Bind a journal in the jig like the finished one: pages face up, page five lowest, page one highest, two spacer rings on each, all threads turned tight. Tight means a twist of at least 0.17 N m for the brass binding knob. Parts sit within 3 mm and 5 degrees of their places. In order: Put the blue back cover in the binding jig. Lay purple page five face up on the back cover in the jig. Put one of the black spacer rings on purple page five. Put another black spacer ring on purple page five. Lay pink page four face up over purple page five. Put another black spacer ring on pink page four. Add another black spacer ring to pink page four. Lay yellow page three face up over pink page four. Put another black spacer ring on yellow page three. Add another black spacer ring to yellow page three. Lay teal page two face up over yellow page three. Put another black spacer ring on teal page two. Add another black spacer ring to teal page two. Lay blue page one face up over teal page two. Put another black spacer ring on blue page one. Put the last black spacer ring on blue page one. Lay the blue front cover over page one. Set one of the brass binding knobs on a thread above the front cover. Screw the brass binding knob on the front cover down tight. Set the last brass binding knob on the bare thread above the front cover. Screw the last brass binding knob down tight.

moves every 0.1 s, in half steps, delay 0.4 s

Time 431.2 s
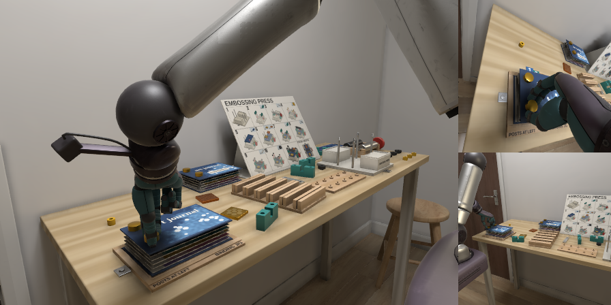C513 R465560361499600499486501599017t515531624i524563625m506564624r490542556l478542551e541456355

hold
hold
hold
hold
hold
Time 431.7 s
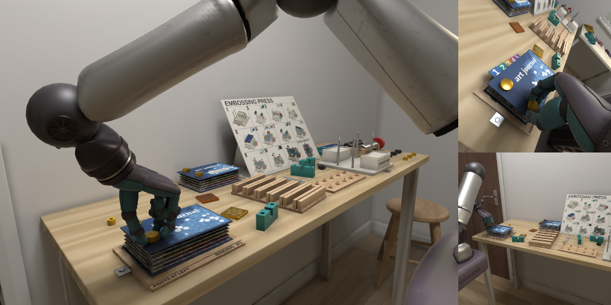C513 R465560361500600501566500575017t515531624i524563625m505564624r490543556l478542551e525467353

R503498499
hold
hold
R504496499500496500500t502505499i499497500m500498500
R504496501500490500500t500501500i500499500m500499500
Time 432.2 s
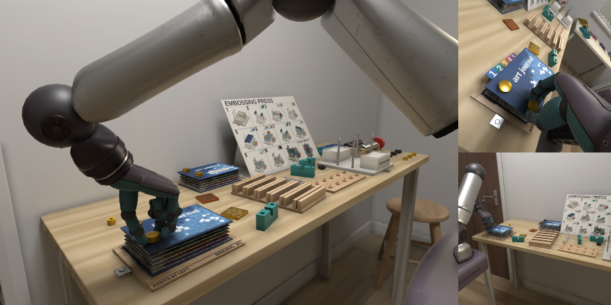C513 R465560361500600500569499572017t515531624i524563625m505564624r490543556l478542551e525468353

R504494501500472500500t500498500i500502500m500502500e515488505
R504496501500448500500t500496500i500504500m500504500
R504494501499418502500t500496500i500504500m500505500
R504496501499392502500m500502500e567450506
R504496499500374500500t500498500i500502500m500501500r500499502l500499501
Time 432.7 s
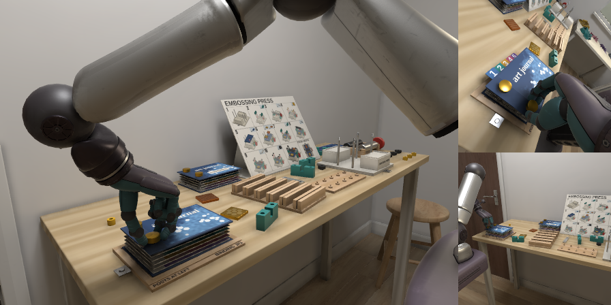C513 R465560361500600500567500574018t515530624i524563626m505564625r490543556l478542551e525467353

R506498500500368500500t500498500r500498506l501498505
R506498500500366500500i499502500m501501500r500499504l500499503e598454516
R506498500500366500500r500497504l501498505
R504498499500366500500r500498504l500499504
R504498499499368502500l501499504e590486540
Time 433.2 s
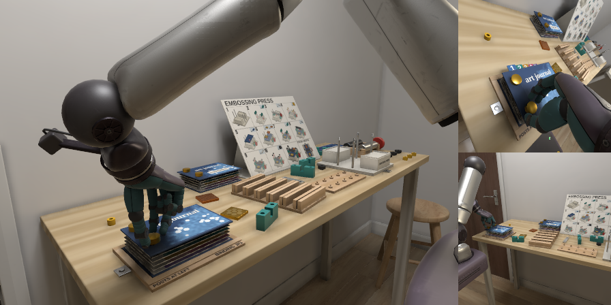C513 R465559362500600500514500599028t515526624i525568625m506569625r490543556l478542551e535459354

R504498499499380502500r500500502
R504498501499394502500r500500502e570534591
R502498501499404502500
R501496504499408504500r500501501e568602651
R501494504497408503500
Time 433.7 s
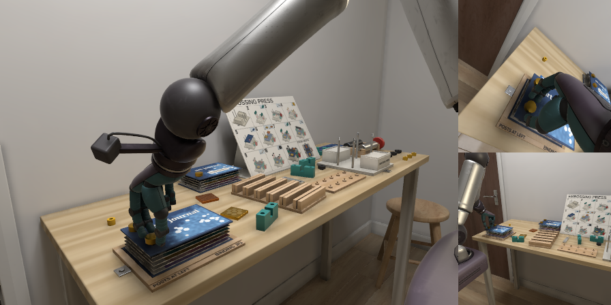C513 R465559361501600500426501568030t515524624i524570625m506570625r490539564l478539558e555452358

R500494506499406504500
R501496504499400502500
R501498503499394502500e503694606
R499500502499384502500
R499500502497376501500
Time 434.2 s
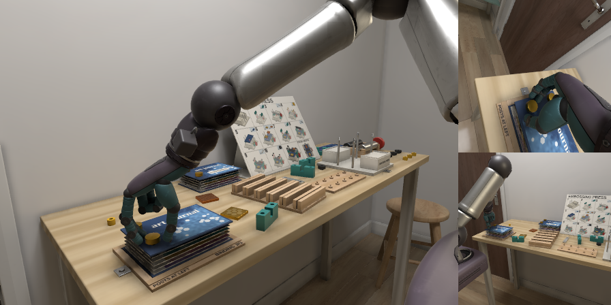C513 R466560361501600500400501501031t515524624i524570625m506570625r490540566l479539559e569466383

R500500500497398501500e435608520
R503500499497438501500
R503500497500474500500
hold
hold
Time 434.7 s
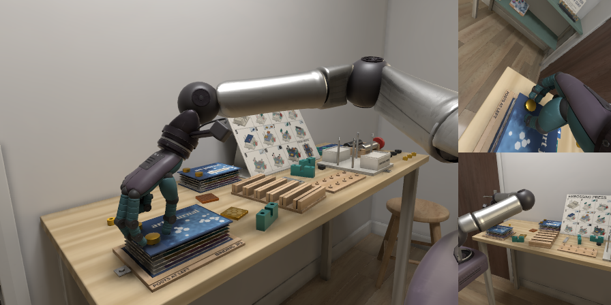C513 R465559362500600501428501431031t515524624i524570625m506570625r490540566l479539559e569503404

hold
R503500499t500505500i500495500m500496500
R503502499500504500500
R503502499500506500500t500505500i500494500m500496500
R503500499502510501500t500504500i500499500m500496500
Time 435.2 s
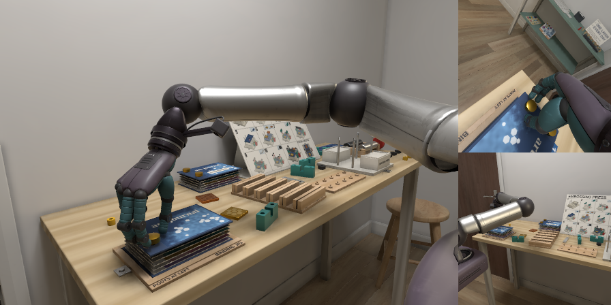C513 R465559362500600499449500414031t515524624i524570625m506570625r490540566l479539559e563510405

R503498499502520501500t500504500m500501500
R504498499500534500500t501502499i500497499m500499499
R503500499500564500500t501506498i499494499m500497499r500500498l500500498e546444493
R503500499500592500500t501509497i499492498m499494498r500500497
R503498497500606500500r500500497l501500497e544360453
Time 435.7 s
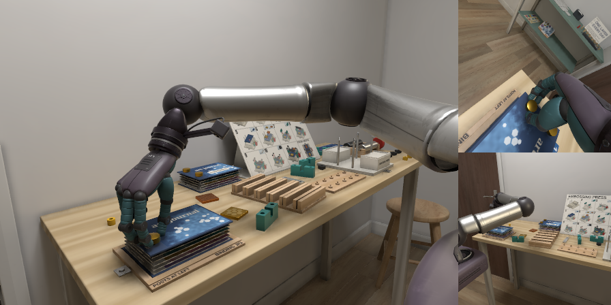C513 R465560362500600500447500415021t515530624i524566626m506565625r490540566l479539559e564509405

R505498497499608502500t502510497r500500497
R503500499499604502500r500500497l501501498e491314388
R503500497499598502500r500500497l500500498
R503500497499594502500t502509498r500500497l500500498
R503498499499594502500
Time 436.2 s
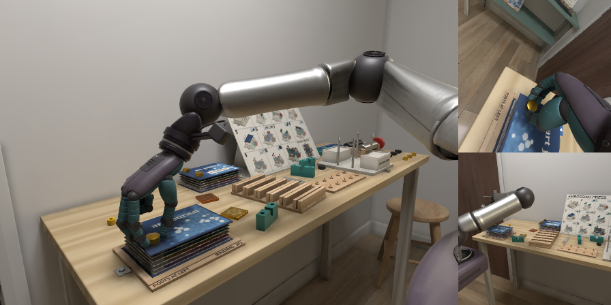C513 R466560362501600501414501449018t514531624i524564625m506565625r490540563l479539557e571494401

R502494501499596502500r500501498l500501498
R502494501499604502500e437448384
R500494500502612501500
R499494502502620501500t501505499i499495499m501498500r499501499l500501499
R499494502502622501500
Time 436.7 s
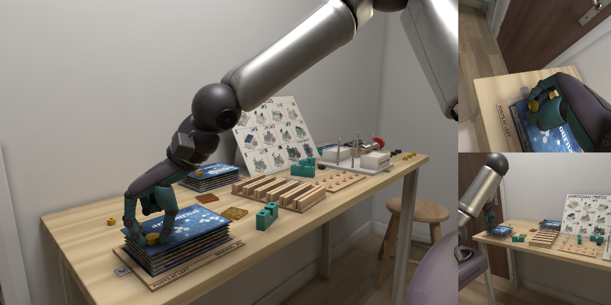C513 R466561361501600500403501525016t515532624i524563625m505564624r490540559l479539554e561454365

R500496500502624501500t500506498i499496499r500501499l500501499
R501498498502622501500r500501499
R503498499503622499500
R503498499501622498500t502509498m500498499r500501499
R503496499501622498500t502510498i499496499m500497499e418556496
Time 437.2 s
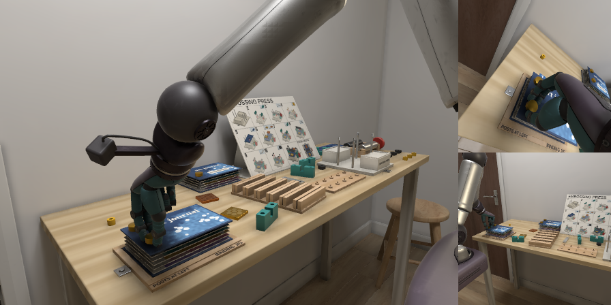C513 R465560361500600499445501583018t515531624i524563625m506564625r490541557l478541552e550452354

R503496499500622500500t502511497i499495499
R503498499500600500500m500496499
R503498499501564498500
hold
hold
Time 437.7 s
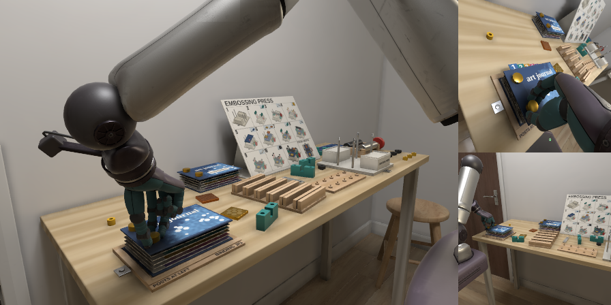C513 R465560361500600500539500592017t514531624i524563625m506564625r490543556l478542551e529463351

hold
hold
Rt503509498i498494498m500495498
hold
R502496501
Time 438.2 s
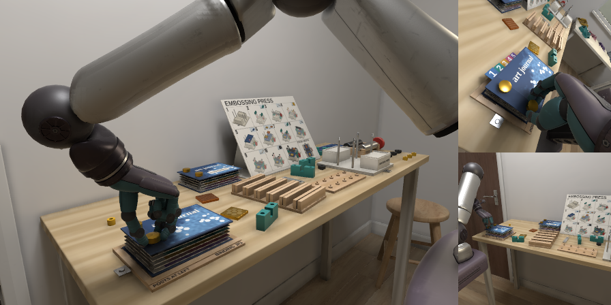C513 R465560361501600500570499572017t514532624i524563626m506564625r490543556l478542551e524467350

Rt502508498i499495499m500497499
Rt502506498i499496499m500498499
R502496501
hold
hold
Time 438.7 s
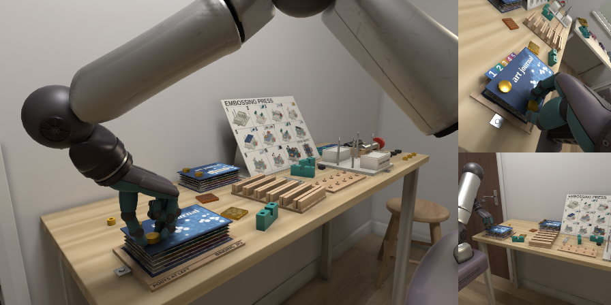C513 R465560361501600500569499572017t515531624i524563625m506564625r490543556l478542551e524467350

hold
R502496501499496502500t501503499i499498499m500499499
R504496499499488502500t500501500i500500501m500500501
R504496499500470500500t500498500i500502500m500502500e516486503
R504496499500448500500t500496500i500504500m500504500
R504496501500416500500t500495500i500507499m500506499r500499502l500499501
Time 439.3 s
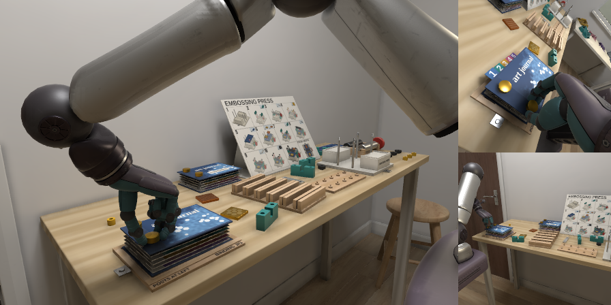C513 R465560361501600500569499572018t515531624i524563626m506564625r490543556l478542551e524467350

R504496501500390500500i500505500m500503500r500497503l500498504e568450504
R504496499500374500500r500498506l500499503
R504496499500366500500r500499504l501499505
R504498499500364500500t500499500i500499500e598452514
R506498500499364502500r500500502l501499504
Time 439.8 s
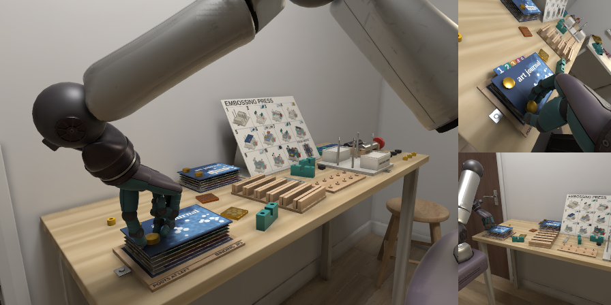C513 R465559361500600500548500588027t515526624i524568626m506569625r490542556l478541551e529463350

R506498500499364502500r500500502l500500502
R506498500499366502500r500500502l500500502e586486539
R504498499499378502500r500500502
R504500501499392502500r500500502e567534600
R501498503499404502500e568570638
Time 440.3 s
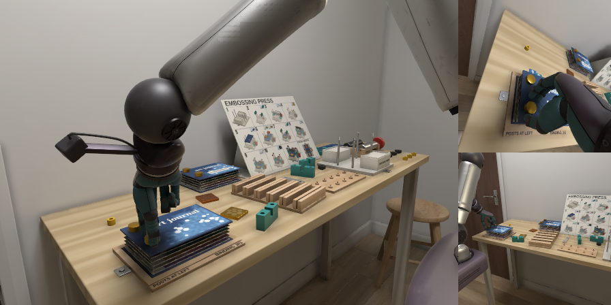C513 R465559362501600500456501590031t515524624i524570626m506570625r490540562l479539558e547452353

R501496504499408502500
R501494504497408503500
R501492504497404503500
R501494504497396503500e531700644
R501496504499388502500
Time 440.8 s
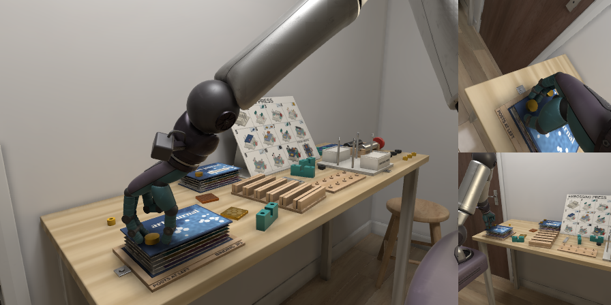C513 R466560361502600501403502524031t515524624i524570626m506570625r490540566l479539560e563455368

R501500503499378502500e459686573
R500502500499374502500
R500502500497400501500
hold
R503500499500476500500
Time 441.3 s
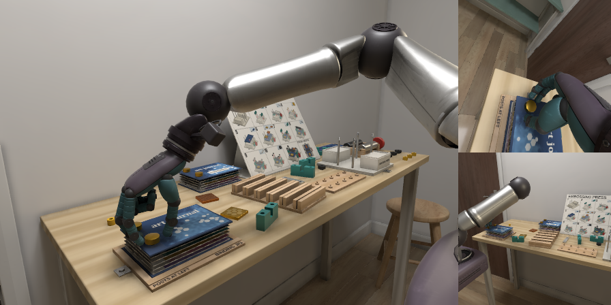C513 R465559362501600500411501455031t515524624i524570626m506569625r490540566l479539560e572490400

hold
hold
hold
Rt500505500i500494500m500496500
R503500497500502500500
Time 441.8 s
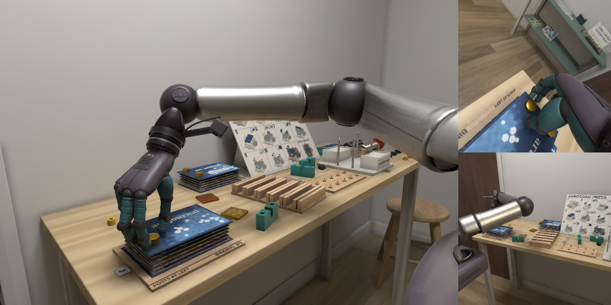C513 R465559362500600500453500412031t515524624i524570626m506569625r490540566l479539560e562509404

R503500497500506500500i500493499m500495500
R503500499500510500500t500504500i500499499m500495500
R502498501500520500500t500504500m500501500
R504498501500534500500t500499500i499499500m500499500e525484501
R504500499500564500500t500503499i499495499m500497499l500500499
R503500499502592501500t501507498i499494499m500494498r500500498l500500497
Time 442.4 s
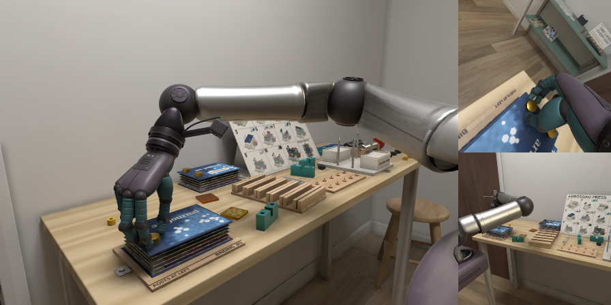C513 R465560362500600500452500412022t515528624i524565626m506566625r490540566l479539560e562509404

R504500499502608501500t501511497i499493498m500494498r500500497l501500497
R504500499499612502500t501510497e527328425
R503500499499606502500r500500497l501501498
R503500499499600502500r500500497l500500498
R503500499499596502500r500500497l500500498e446326328
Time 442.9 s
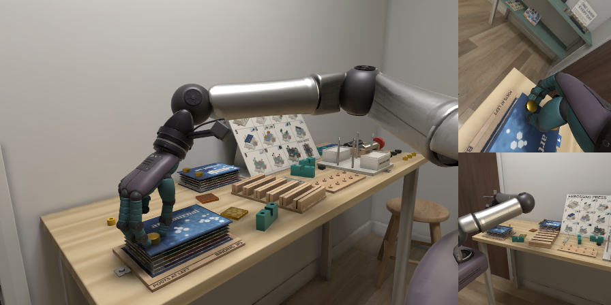C513 R465560362501600500426501432019t515530624i524564625m506564625r490540565l479539558e569501404

R504498499499594502500t501508498i499495499r500500497l500500498
R503496499499594502500t502509498l500501498e438402343
R503494499501596503500r500501498l500501498
R502494501501606503500l500501498
R500494500502616501500i499494498r499501498
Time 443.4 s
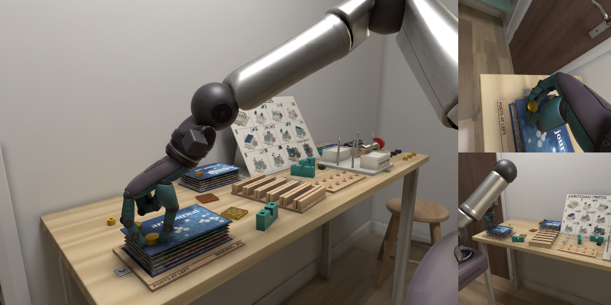C513 R465560361501600500400501502017t515531624i524563625m506564625r491540560l479539555e567464380

R500496500502624501500t501505499i499496499m500497499l500501499e422514468
R500496500502626501500r499501499
R501496498502626501500r500502499
R501496498500624500500t501508498
R501498498500624500500t501509498i499496499m500497499e410552493
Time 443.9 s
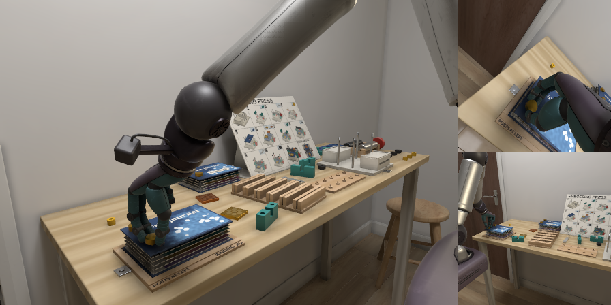C513 R465560361500600500426501568018t515531624i524564625m506563625r490541557l479541552e554450355

R503498499500624500500t501510497i499495499m500496498
R503498499501626498500t502510497
R503498499499610497500e434556503
R503498499499572497500
R503498499t502507498
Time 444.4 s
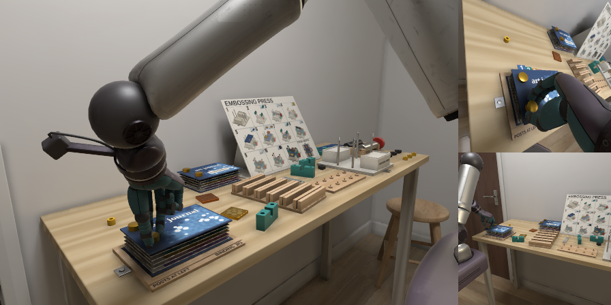C513 R465560361499600500508500600018t515530624i524563625m506563625r490543556l478542551e536457351

Rt502506499i499496499m499497499
hold
Rm500497499
Rt502505499i499497499
R502496501500498500500t501502499i500499499m500499499
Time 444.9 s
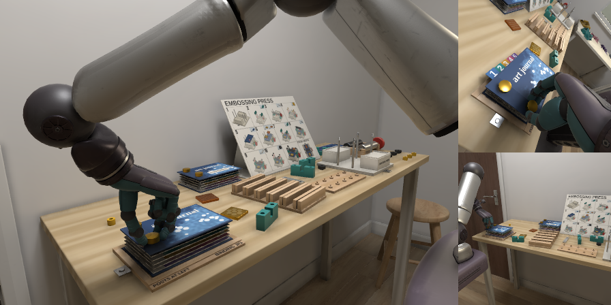C513 R465560361500600500568500573018t515530624i524563626m507564625r490543556l478542551e525467351

R502496501500492500500t500499500i500501500m500501500
R504496499500474500500t500497500i500503500m500503500
R504496499499454502500t500496500i500505500m500505500
R504496499499426502500t500495500i500506500m500505500r500500503l500498502e542464500
R504496501499402502500t500497500i500504500m500503500r500499504l501497503
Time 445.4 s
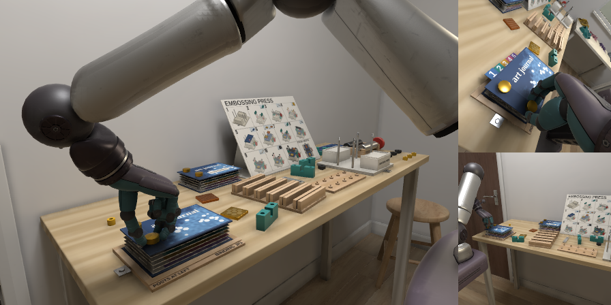C513 R465560361501600500569500573020t515529624i524564625m506564625r490543556l478542551e525467351

R504496501500386500500i499501500r500498507l500498505
R504498499502380501500e581450508
R504498499502378501500r500501503l500500502
R504498499500378500500r500500502l501500502
R504498499500376500500r500500502
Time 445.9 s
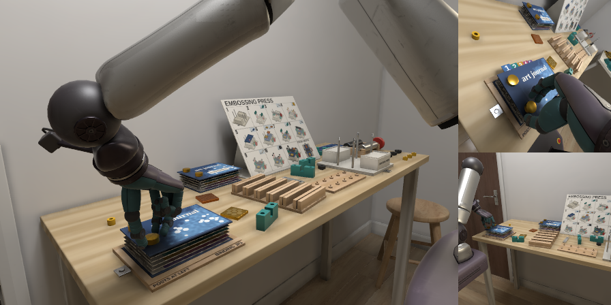C513 R465559361500600499521501598031t515524624i524570626m506570625r490541561l479539555e534459351

R506498500499378502500l501500502e584476526
R506498500499384502500r500499501
R506498500499392502500r500499501l500500501
R502500501499398502500l500500501e562532590
R501498503499404502500
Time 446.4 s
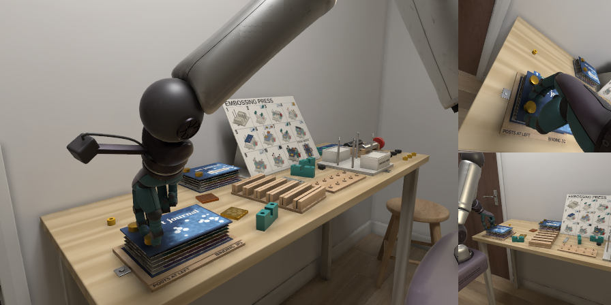C513 R465559361501600500444500583031t515524624i523570625m506570625r490541565l479539558e548452353

R501496504497406501500e571608669
R500494506497406501500
R500492506497402503500
R501494504499398504500e534700647
R501496503499390504500
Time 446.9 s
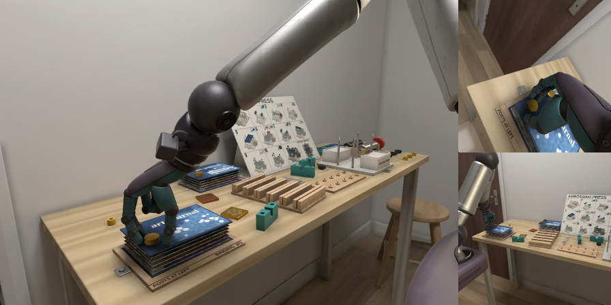C513 R466560361502600501402501520031t515524624i523570625m506570625r490540566l479539559e562454366

R499500502499382502500
R499500502499376502500e435652541
R500502500497386501500
R501502498498422499500
R503500499500460500500
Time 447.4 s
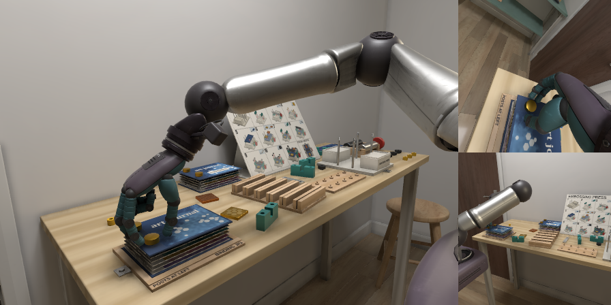C513 R465559362501600501414501450031t515524624i523570625m506570625r490540566l479539560e572489399

hold
hold
hold
hold
hold
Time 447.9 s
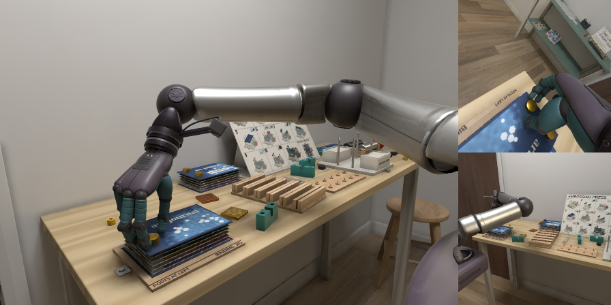C513 R465559362500600500458500409031t515524624i523570625m506570625r490540566l479539560e561510404

hold
R501500498
hold
hold
R502500501
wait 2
R503500499500502500500t500502500i500497500m500498500
R503500499500504500500t500505500i500495500m500495500
R503500499500506500500i500495500m500495500
R501500498500510500500t500504500i500499500m500495500
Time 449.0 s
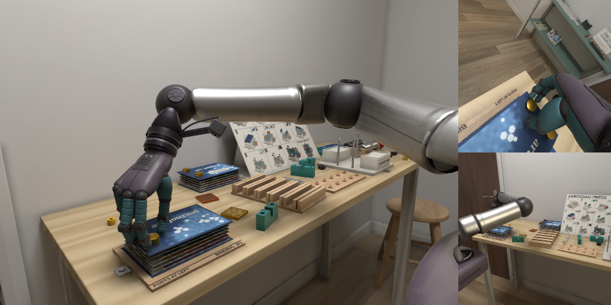C513 R465560362500600500458500409031t515524624i523570625m506570625r490540566l479539560e560510404

R503498499500520500500t500504500m500500499
R503498499500534500500m500501500e530482503
R503498499500564500500t500501500i500498500m500498500
R503500499500594500500t501504499i500495499m500495499r500500498l500501499e560416487
R505500497500610500500t501507498i500494499m500494499r500500497l501500497
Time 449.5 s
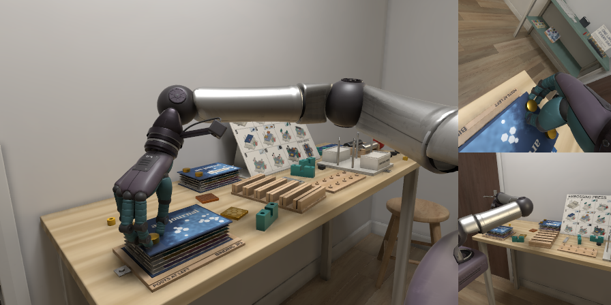C513 R465560362500600500454500411021t515529624i524567626m506565626r490540566l479539560e561510404

R505500497499612502500t501508497i499494498m500496498r500500497l501500497
R504500495499606502500t502509497m500496498r500500497l501500497e505314401
R504500495501600503500r500500497
R503498497501594503500i499495499r500500497l500500498e452322338
R503496497501590503500t503509498r500500497l500500498
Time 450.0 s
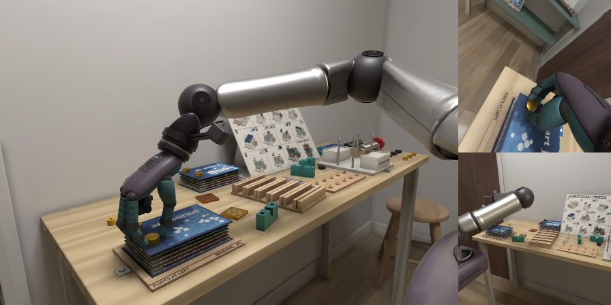C513 R465560362501600500414501449018t514531624i524565626m506563625r490540564l479539558e570497402

R503496499499590502500l500500498
R503496499500594500500r500501497l500501498e438428363
R501496498502604501500
R501496498502616501500e431490433
R498496499504622501500t504509498r499501499l500501499
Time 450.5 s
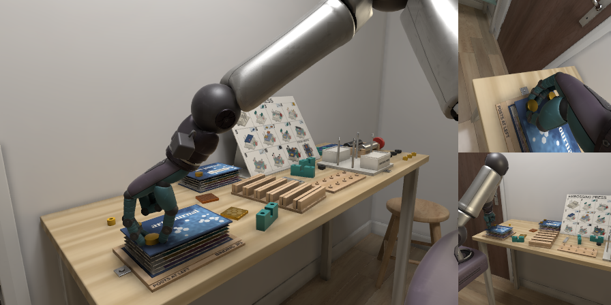C513 R465561362501600500401501517017t514532624i524564625m506563624r491540559l479539554e565460376

R498496499504626501500
R499494497503628499500
R499496497503628499500m500498500r500502499l500501499e405544488
R499496497501628498500
R501498498501626498500
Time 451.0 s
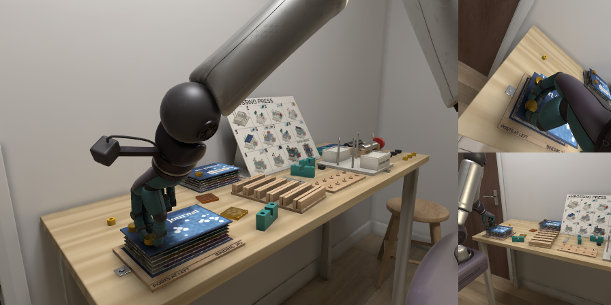C513 R465561361500600499443501582017t514531624i524564625m506562624r490541557l479541552e552451355

R501498498501626498500e415562497
R501498498501618496500
R501498498501582496500
R501498498501544498500t505511497
hold
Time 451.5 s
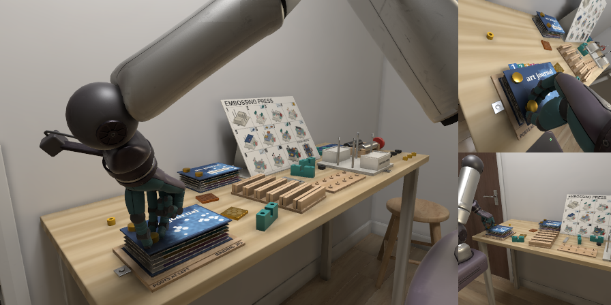C513 R465560361499600499530501595017t514531624i523564625m506562625r490543556l478542551e534459351

R502496501
hold
Rt504510497
R502498501498496499500t502505499i500498500m500499500
R503498499498492499500t500499500i500501500m500501500
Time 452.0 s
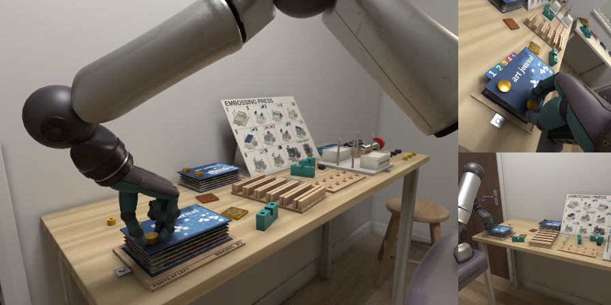C513 R465560361500600500569500572017t515531624i524564625m506563625r490543556l478542551e524467351

R503498499500478500500t500498500i500502500m500503500
R503496499500458500500t500496500i500504500m500505500
R503496499500430500500t500495500i500505500m500506500r500498502l500499502e535470500
R504496499500404500500i500503500r500499504l500499503
R504496499500384500500m500502500r500497504l501498506
R504496499500374500500t501499500r500499506l500499504e583448509
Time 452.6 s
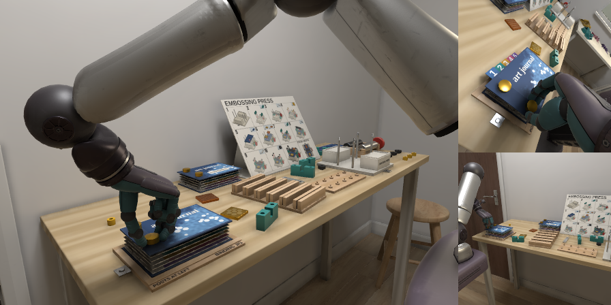C513 R465560361500600500566500575021t514529624i524565625m506565625r490543556l478542551e525466351

R504498499500372500500r500500504l500500503
R504498499500370500500r500500504l500500502
R504498499500370500500e590466519
R506498500500370500500r500500502
R506498500499378502500l501500501
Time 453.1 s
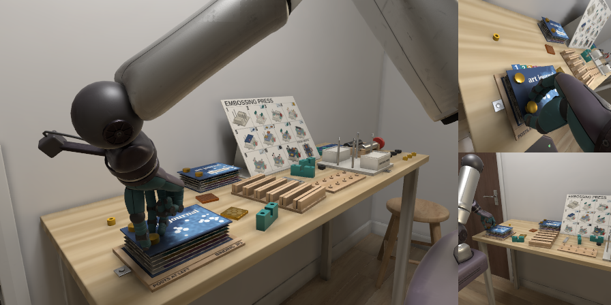C513 R465560361500600500505500600031t515524624i524570626m506570625r490540561l478540556e537457351

R504498499499390502500r500500501e566508558
R502498501499400502500e563536595
R501498503499408502500l500499501e566570633
R501496504499410504500
R500494506499412504500
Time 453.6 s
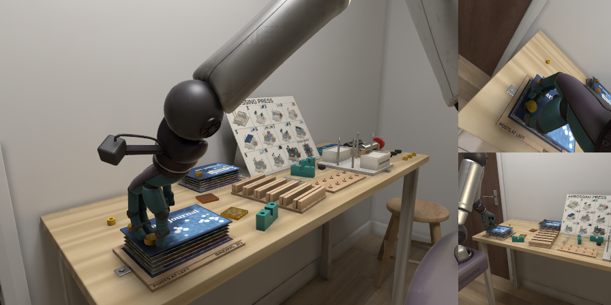C513 R465560361502600500422501563031t515524624i524570626m506570625r490540566l478540558e555451356

R501492504499406504500
R501494504499402502500e532694642
R501496504497394501500
R501498504497384501500
R499500502499376502500
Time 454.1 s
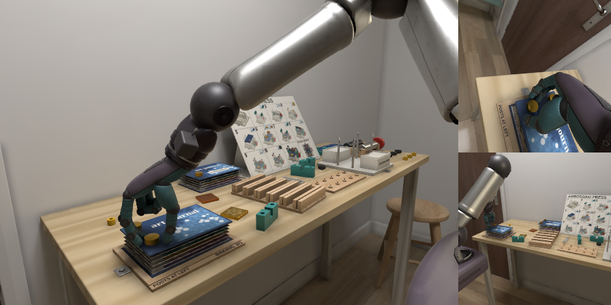C513 R465560361501600501400501499031t515524624i524570626m506570625r490540566l479539560e568465382

R500502500499370502500e410616514
R501502498500388500500
R501502498498428499500
R501500496500466500500
hold
